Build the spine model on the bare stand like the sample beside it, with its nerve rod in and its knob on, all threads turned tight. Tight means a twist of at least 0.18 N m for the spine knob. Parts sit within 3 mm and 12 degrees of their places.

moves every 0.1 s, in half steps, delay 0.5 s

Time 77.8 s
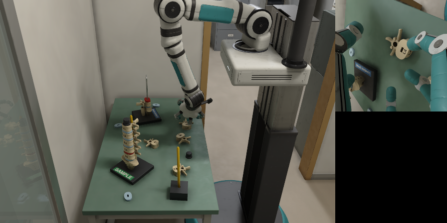C530 R522699591496574567444554437085t500426649i547485647m516522642r471540646l430477648e497555543

Rt500492498m493490489l495498499
R501510513m494491488l494498499
R501524529m494492488
R500538541500500498500m495493487
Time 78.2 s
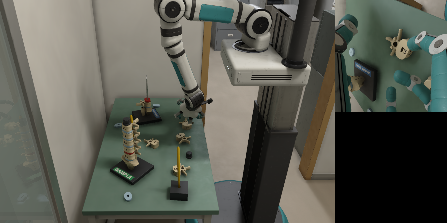C530 R522699591496574567444554437080t500416648i547485647m506508632r471540646l423475648e497555543

R498550547m495494487
R500554541m496494488
R501552527m496495489
R501544513m496495491
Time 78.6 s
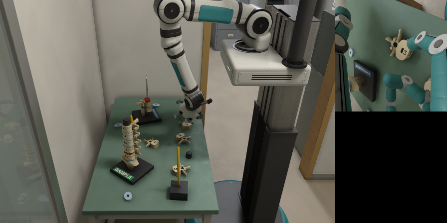C530 R522701593496574567444554437082t500407646i547485647m498497619r471540646l416473647e497556544

R501536504m496495491
R502526500498500500500m497496493
R502520500
R502514500
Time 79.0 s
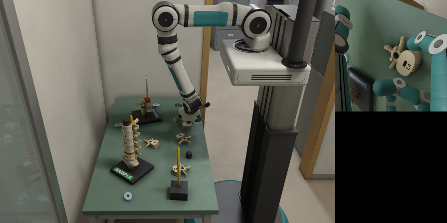C530 R521712602497574567444555438088t500407646i547485647m492489604r471540646l414472647e493567557

R502508500
R502504500
hold
hold
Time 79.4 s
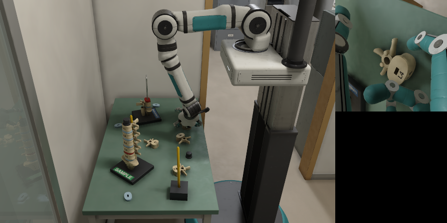C530 R521720603498574567444554437093t500407646i547485647m488484594r471540646l414472647e493575559

Ri496501500r503496500
Ri491503502r505493502
Rr505493502
Ri490503501r506492501
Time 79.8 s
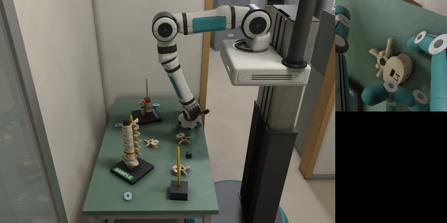C530 R521721602498575567444554437093t500407646i547485647m488483593r471540646l414472647e493578560

Ri488504499r507490499
Ri489504498r507490498
hold
Ri493502498r505493499
Ri489504497r508491498
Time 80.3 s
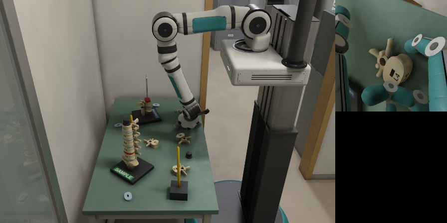C530 R521722602497575567444554437090t500407646i542486648m488483593r474536647l414472647e493578560

Ri487505496r509491497
Ri487506496r511490496
Ri486508494r513489493
R501496502i485510493r514489493
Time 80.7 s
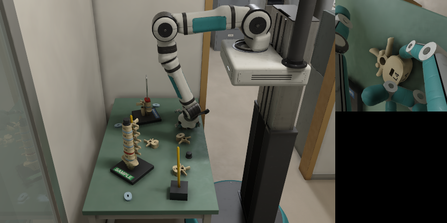C530 R521722602497575567444554437083t500407646i532490648m488483593r480527647l414472647e493578560

R501482502
R500466502500500502500
R495452503498500508500
R486442505497504514500
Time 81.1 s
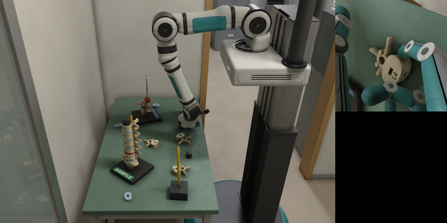C530 R521722602497575567444554437082t500407646i530488648m488483593r480526648l414472647e493578560

R469436507491508527500
R454432509485514542500
R438426507476522554500
R427420502468530562500
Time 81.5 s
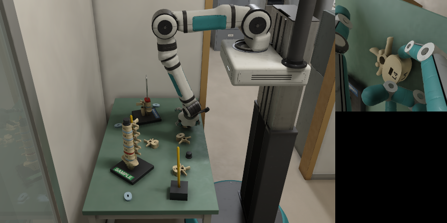C530 R521718603497575566444554437082t500407646i530489648m488483593r481526648l414472647e493574560

R417418501461540562500
R409420501457548561500
R404422504457552555500
R403424508458554549500
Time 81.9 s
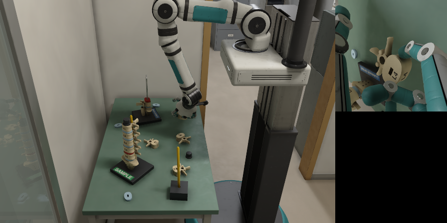C530 R514704604486577562431537438082t500407646i530489648m488483593r481526648l414472647e494559566

R404422512458556543500
R408418513457556539500
R411414516456556536500
R415410517454558536500
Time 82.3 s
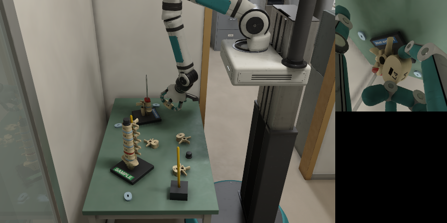C530 R495687603465581548410485459082t500407646i530489648m488483593r481526648l414472647e502536576

R423402519452562533500
R432398522449564530500
R444398525445566529500
R456400526445566527500
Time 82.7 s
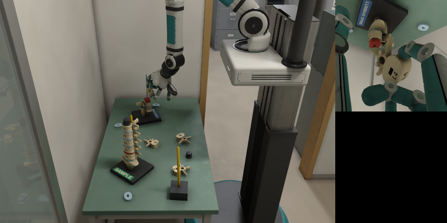C530 R474670605456581539414449508082t500407646i530489648m488483593r481526648l414472647e514519578

R473412526448564524500
R488426524451556521500
R497446520461542515500
R503462519470534511500
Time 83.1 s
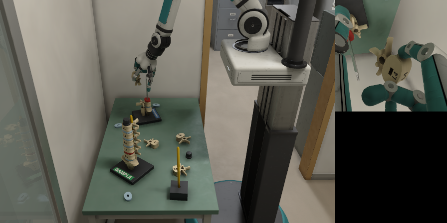C530 R456650609452582531445444563082t500407646i530489648m488483593r481526648l414472647e527505579

R512464526466542512500
R522460535455554513500
R535466542447562513500
R546478545443568512500
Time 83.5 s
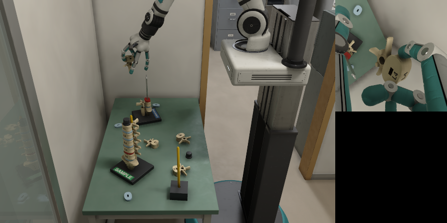C530 R449631614449583522493471595082t500407646i530489648m488483593r480526648l414472647e539498579

R555496543439570511500
R560512538437568511500
R564530531436566508500
R564544523435562504500
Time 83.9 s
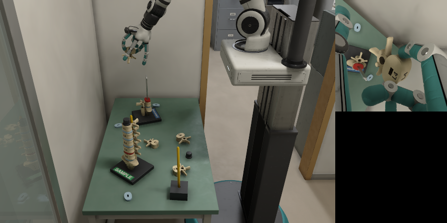C530 R450623619448584516522494597082t500407646i530489648m488483593r480526648l414472647e546494580

R561556512435556504500
R556562500439548503500
R546562491445540504500
R537558483451532504500
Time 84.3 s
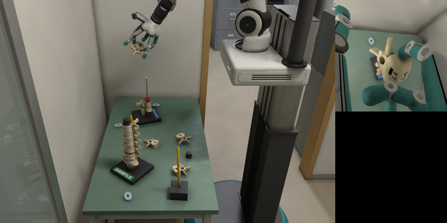C530 R462621628445584504568541560082t500407646i530489648m488483593r481526648l414472647e552493585

R530548481460524504500
R521536483470516505500
R513520489483508502500
R506506493494502500500
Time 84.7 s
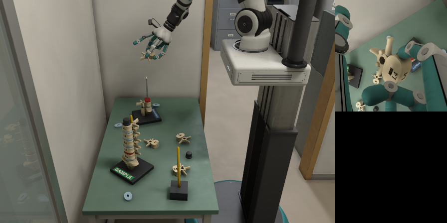C530 R475633631441580489580560502082t500407646i530489648m488483593r481526648l414472647e551498597

R503500497498500500500
hold
hold
hold
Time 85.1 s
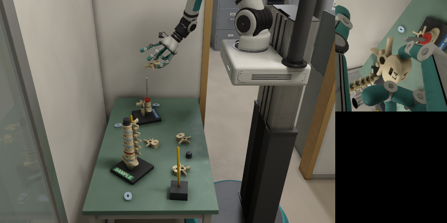C530 R481643627435572477575558467082t500407646i530489648m488483593r481526648l414472647e547505608

hold
hold
R503496497
hold
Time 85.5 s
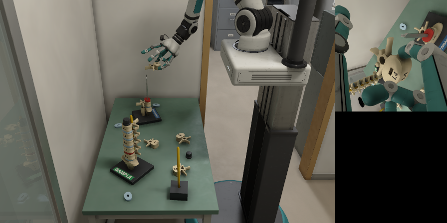C530 R482644626434571475575556464082t500407646i530489648m488483593r481526648l414472647e547506609

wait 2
R487500503500502502500
R469502507
R458506510500502502500
R454510511500504502500
R458514510
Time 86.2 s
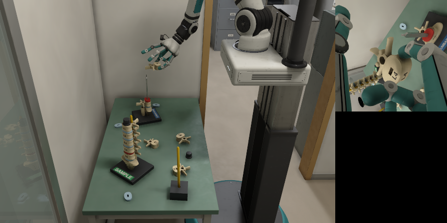C530 R482644626434571475575556465082t500407646i530489648m488483593r481526648l414472647e547506609

R465518509
R476522506500502502500
R487524503
R496522501
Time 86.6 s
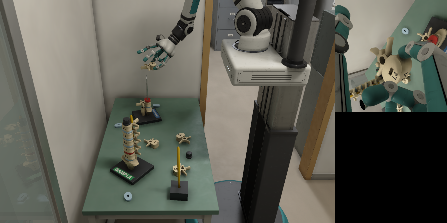C530 R476645627433571476574557463082t500407646i530489648m488483593r481526648l414472647e544508610

R502518500
R504512499
R502508499
R502508499
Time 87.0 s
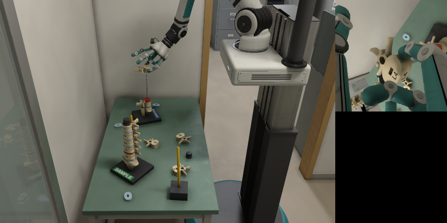C530 R467650630433570476573557462082t500407646i530489648m488483593r481526648l414472647e539513612

R502508499
R502506499
R502506499
hold
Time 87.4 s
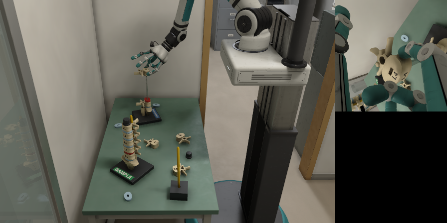C530 R467654630432570477572557462082t500407646i530489648m488483593r481526648l414472647e536517614

hold
hold
R502502499
R502508500
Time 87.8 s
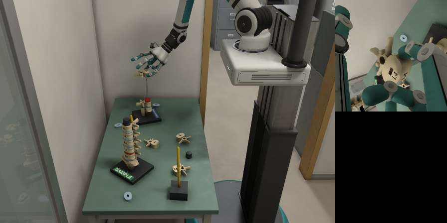C530 R467656630432570477572557462082t500407646i530489648m488483593r481526648l414472647e536518615

R502514500
R504518499
R505528497500500498500
R500538498
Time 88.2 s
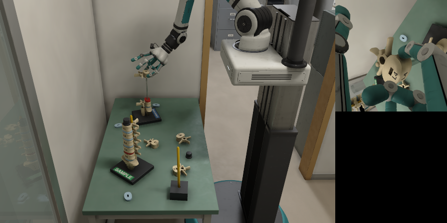C530 R467657630432570477572557462082t500407646i530489648m488483593r481526648l414472647e535519615

R500550498
R502556500
R502558499
R502556499
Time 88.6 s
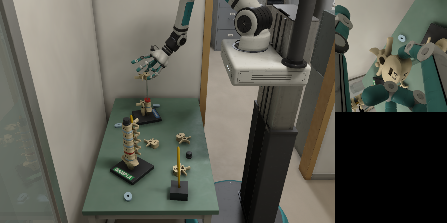C530 R467661630432570477572557462082t500407646i530489648m488483593r480526648l414472647e534521617

R502552499
R504546499
R502540499
R502534499
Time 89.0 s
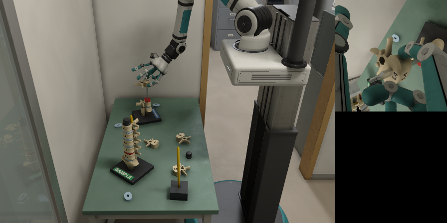C530 R467672630433570476573557462082t500407646i530489648m488483593r480526648l414472647e530530621

R502528499
R502522499
R502516499
R502512499
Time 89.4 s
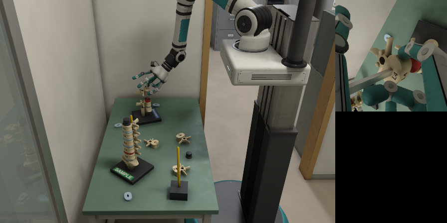C530 R467684630433570476573557462082t500407646i530489648m488483593r480526648l414472647e527540625

hold
hold
hold
Ri510497500r493509500
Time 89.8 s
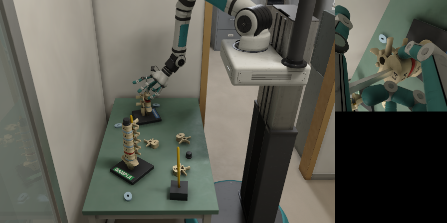C530 R467690630433570477573557462082t500407646i530489648m488483593r480526648l414472647e525546627

Ri509497499r494508500
Rr494508500
Ri510497500r494509500
Ri512497500r494509499
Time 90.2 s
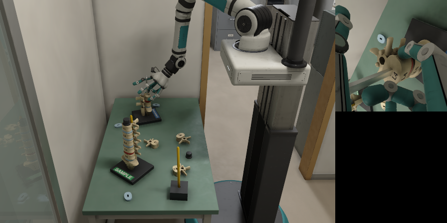C530 R467691630433570477573557462082t500407646i530489648m488483593r480526648l414472647e525548627

Rr496507499
Ri506499500
Rr499501499
hold
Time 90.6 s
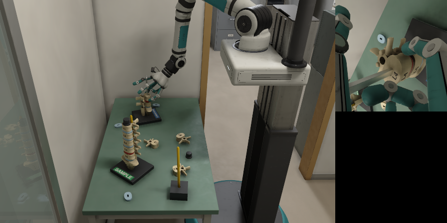C530 R467691630433570477573557462088t500407646i537487647m488483593r475533648l414472647e525548627

hold
R510490502
R519480505
R527470507
R533466508
R530468510
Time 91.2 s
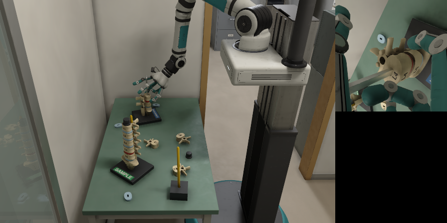C530 R467691630433570477573557462094t500407646i548484647m488483593r470541647l414472647e525548627

R525474506
R514486502
R506494501
R502498499
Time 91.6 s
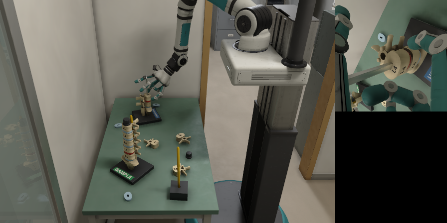C530 R470688631433570477573557462094t500407646i548484647m488483593r470541647l414472647e528544628

hold
R502496499t500505501i498501500m506508521r501499500l502501500
R512488501t500509501i495502500m530541550r503496500l505502500
R521476505502500500500t500511500m538553550l508503499
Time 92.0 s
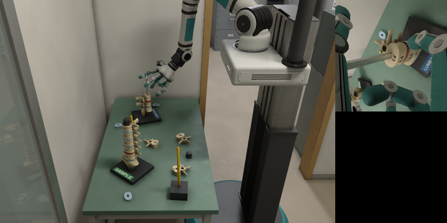C530 R475683633433570477573557462094t500407646i548484647m488483593r470541647l414472647e532539629

R524464512513494497500t500511499r503496500l509503499
R520456518528486495500t500511500l510503500
R514450518541478492500t500511500l510503500
R509444521550470490500t500511500l510503500
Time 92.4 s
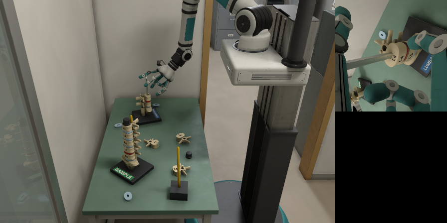C530 R476682633433570477573557462090t500409647i548485647m489486603r470541647l416472647e532539629

R499432527559460488500t500511500l511504500
R489424534565452488500t500511500l511504500
R473418543567444490500t500511500l511504500
R459418547564440492500t500511500l511504500
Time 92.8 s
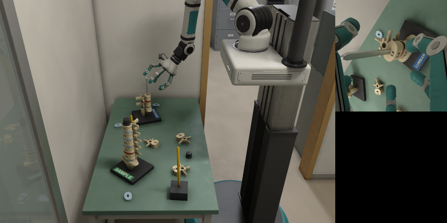C530 R480675636436575483577559475094t500424647i544486647m525535646r473537647l427476647e536531626

R446420550564436492500t500511500l511504500
R440428549562434491500t500511500l511503500
R436440548561434489500t500503500i495501499m498496500r503496499l504501500
R437452546559432488500t500512497i480506494m489484495r512484494l518505496
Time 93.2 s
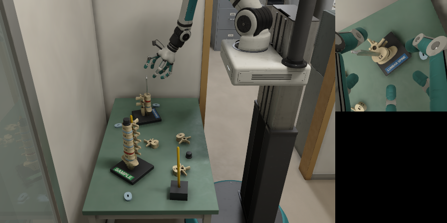C530 R479660644446584500581552528086t500437647i544486647m526536646r473536647l440481647e539515615

R440468542557432486500t500502500i500500499m501500501r500501500l502500500
R444484539556432481500t500501500i503499500m502503501r498503501l501500500
R447502536553430479500t500499501i510497502m506509502r494509502l497499501
R452514535551430478500r497504501
